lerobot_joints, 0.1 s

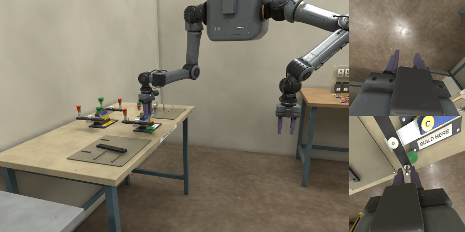R joints -5 4 10 97 59 -96 21, 348 -395 133, 0 1 -100, -100 -1 0, 21. L joints 38 69 -80 108 -54 -27 135, 301 370 137, 0 0 -100, 30 -96 0, 41. Torso joints 704. Base. Camera 1493 581 544, -79 -54 -28, -56 83 -3
{"right_j1.pos": -5.1, "right_j2.pos": 3.8, "right_j3.pos": 10.1, "right_j4.pos": 97.2, "right_j5.pos": 59.2, "right_j6.pos": -96.0, "right_j7.pos": 20.6, "right_grip.pos": 23, "left_j1.pos": 37.5, "left_j2.pos": 69.2, "left_j3.pos": -80.4, "left_j4.pos": 107.6, "left_j5.pos": -54.4, "left_j6.pos": -27.4, "left_j7.pos": 135.0, "left_grip.pos": 44, "t1.pos": 703.7, "forward.pos": 0.0, "left.pos": 0.0, "turn_left.pos": 0.0}

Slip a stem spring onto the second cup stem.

{"right_j1.pos": -6.9, "right_j2.pos": 6.6, "right_j3.pos": 9.9, "right_j4.pos": 100.7, "right_j5.pos": 57.4, "right_j6.pos": -99.6, "right_j7.pos": 18.3, "right_grip.pos": 34, "left_j1.pos": 37.5, "left_j2.pos": 69.3, "left_j3.pos": -80.4, "left_j4.pos": 107.6, "left_j5.pos": -54.4, "left_j6.pos": -27.4, "left_j7.pos": 135.0, "left_grip.pos": 44, "t1.pos": 703.6, "forward.pos": 0.0, "left.pos": 0.0, "turn_left.pos": 0.0}
